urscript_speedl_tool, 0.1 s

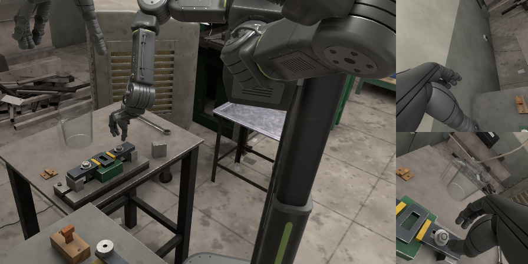R -203 626 966, 0 100 0, -71 0 71, 26, tips 13 20 105, 20 59 105, 6 59 105, -8 34 56, -18 33 50. L -170 168 485, 0 100 0, 99 0 -17, 81, tips 13 10 103, 18 -89 104, 3 -90 105, -11 -90 102, -24 -88 86. Base. Camera 1548, 4 52 85, 100 -8 0

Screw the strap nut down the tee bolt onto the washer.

speedl(in_tool([-0.005, -0.001, 0.019, 0.01, -0.01, -0.75]), a=5) # right
rq_move(168) # right
set_thumb([0.000, 0.000, 0.000]) # right
set_index([0.000, 0.000, 0.000]) # right
set_middle([0.000, 0.000, 0.000]) # right
set_ring([0.000, 0.000, 0.000]) # right
set_little([0.000, 0.000, 0.000]) # right
speedl(in_tool([0.000, 0.000, 0.000, 0.00, 0.00, 0.00]), a=5) # left
rq_move(0) # left
set_thumb([0.000, 0.000, 0.000]) # left
set_index([0.000, 0.000, 0.000]) # left
set_middle([0.000, 0.000, 0.000]) # left
set_ring([0.000, 0.000, 0.000]) # left
set_little([0.000, 0.000, 0.000]) # left
set_base([0.000, 0.000, 0.00])
